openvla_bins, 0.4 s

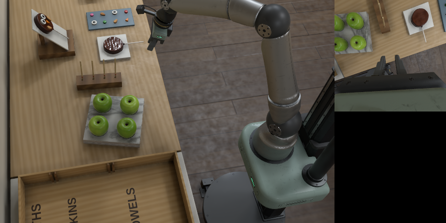R -61 -251 1574, -34 50 79, 5 -83 55, 24. Camera 1389, 6 -56 -83

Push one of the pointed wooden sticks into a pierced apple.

62 150 134 126 122 151 56
